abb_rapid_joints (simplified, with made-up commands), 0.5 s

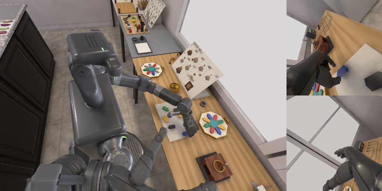R joints 82 131 21 143 110 -82 152, 142 -298 1436, 97 26 3, 26 -97 -2, 96, tips 15 -12 123, 21 106 124, 4 106 125, -13 107 122, -28 104 102. L joints 59 1 -67 73 62 -60 -43, 478 -160 872, 29 -4 -96, 13 99 0, 21, tips 15 -22 124, 15 -71 126, 6 -44 74, -10 -40 66, -21 -39 60. Torso joints 320. Base. Camera 41 -303 1695, 27 51 -82, 92 -38 6
T_ROB_R: MoveAbsJ [81.8,131.2,21.3,143.4,110.3,-81.8,152.5], v10, fine, tool0;
T_ROB_R: g_MoveTo 96.0;
T_ROB_R: Set_thumb [14.9,-12.0,123.1];
T_ROB_R: Set_index [21.1,105.6,124.2];
T_ROB_R: Set_middle [3.9,106.3,125.3];
T_ROB_R: Set_ring [-12.5,106.7,121.6];
T_ROB_R: Set_little [-28.2,104.3,102.2];
T_ROB_L: MoveAbsJ [58.7,0.9,-67.2,73.1,62.3,-59.5,-42.8], v10, fine, tool0;
T_ROB_L: g_MoveTo 20.6;
T_ROB_L: Set_thumb [15.3,-21.9,124.5];
T_ROB_L: Set_index [15.2,-71.4,125.7];
T_ROB_L: Set_middle [6.4,-43.7,73.8];
T_ROB_L: Set_ring [-9.9,-40.1,65.9];
T_ROB_L: Set_little [-21.1,-39.1,59.7];
Set_torso [320.2];
Set_base [0.0,0.0,0.0];

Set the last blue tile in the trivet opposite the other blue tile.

T_ROB_L: MoveAbsJ [57.1,0.4,-67.7,70.6,62.0,-57.4,-44.9], v50, fine, tool0;
T_ROB_L: g_MoveTo 17.2;
T_ROB_L: Set_thumb [15.3,-24.9,124.5];
T_ROB_L: Set_index [15.2,-67.4,125.7];
T_ROB_L: Set_middle [6.2,-43.0,74.0];
T_ROB_L: Set_ring [-10.0,-40.2,65.7];
T_ROB_L: Set_little [-21.6,-39.3,59.5];
Set_base [0.1,0.1,0.0];
